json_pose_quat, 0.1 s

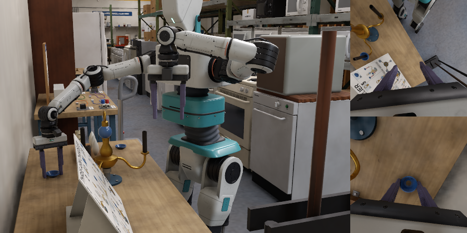R 589 -271 15, 0 0 -100, 99 -12 0, 57. L 380 259 329, 0 0 -100, -71 71 0, 78. Base. Camera 1129 1210 597, -62 -76 -22, -77 63 0
{"right": {"position": [0.589, -0.271, 0.015], "rotation": [0.001, -0.749, -0.662, -0.001], "gripper": 0.057}, "left": {"position": [0.380, 0.259, 0.329], "rotation": [0.001, -0.382, 0.924, -0.001], "gripper": 0.078}, "base": [0.000, 0.000, 0.000]}

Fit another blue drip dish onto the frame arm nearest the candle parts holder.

{"right": {"position": [0.589, -0.271, 0.018], "gripper": 0.050}}
